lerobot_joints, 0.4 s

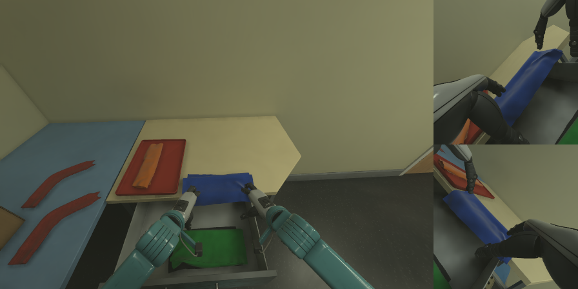R joints 6 28 -35 125 -5 -59 34, 427 -122 845, 28 8 -96, 92 26 30, 76, tips 56 23 123, 22 111 122, 4 117 124. L joints 3 16 -37 124 -18 -65 34, 418 85 846, 29 -5 -96, -94 17 -29, 96, tips 16 12 123, 22 -106 124, 5 -107 125. Torso joints 324. Base. Head 0 41. Camera 146 0 1388, 75 0 -66, 0 -100 0
{"right_j1.pos": 5.6, "right_j2.pos": 28.3, "right_j3.pos": -35.1, "right_j4.pos": 125.1, "right_j5.pos": -4.7, "right_j6.pos": -58.7, "right_j7.pos": 33.7, "right_grip.pos": 79, "right_thumb_x.pos": 55.8, "right_thumb_y.pos": 22.9, "right_thumb_z.pos": 122.7, "right_index_x.pos": 21.5, "right_index_y.pos": 111.1, "right_index_z.pos": 121.9, "right_middle_x.pos": 4.4, "right_middle_y.pos": 116.8, "right_middle_z.pos": 123.5, "left_j1.pos": 2.9, "left_j2.pos": 16.2, "left_j3.pos": -37.3, "left_j4.pos": 124.2, "left_j5.pos": -17.7, "left_j6.pos": -64.8, "left_j7.pos": 34.0, "left_grip.pos": 100, "left_thumb_x.pos": 15.5, "left_thumb_y.pos": 11.9, "left_thumb_z.pos": 122.7, "left_index_x.pos": 21.6, "left_index_y.pos": -106.3, "left_index_z.pos": 123.9, "left_middle_x.pos": 4.6, "left_middle_y.pos": -107.0, "left_middle_z.pos": 125.3, "t1.pos": 324.2, "forward.pos": 0.0, "left.pos": 0.0, "turn_left.pos": 0.0, "pan.pos": 0.0, "tilt.pos": 41.2}

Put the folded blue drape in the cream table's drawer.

{"right_j1.pos": 5.6, "right_j2.pos": 28.3, "right_j3.pos": -35.1, "right_j4.pos": 125.1, "right_j5.pos": -4.7, "right_j6.pos": -58.7, "right_j7.pos": 33.7, "right_grip.pos": 100, "right_thumb_x.pos": 15.8, "right_thumb_y.pos": -12.3, "right_thumb_z.pos": 123.0, "right_index_x.pos": 21.0, "right_index_y.pos": 105.9, "right_index_z.pos": 123.8, "right_middle_x.pos": 4.4, "right_middle_y.pos": 106.3, "right_middle_z.pos": 125.5, "left_j1.pos": 2.9, "left_j2.pos": 16.2, "left_j3.pos": -37.2, "left_j4.pos": 124.2, "left_j5.pos": -17.7, "left_j6.pos": -64.8, "left_j7.pos": 34.0, "left_grip.pos": 100, "left_thumb_x.pos": 15.4, "left_thumb_y.pos": 12.0, "left_thumb_z.pos": 122.6, "left_index_x.pos": 21.6, "left_index_y.pos": -106.3, "left_index_z.pos": 124.5, "left_middle_x.pos": 4.5, "left_middle_y.pos": -106.7, "left_middle_z.pos": 125.4, "t1.pos": 324.2, "forward.pos": -0.2, "left.pos": -0.1, "turn_left.pos": 0.0, "pan.pos": 0.0, "tilt.pos": 41.2}
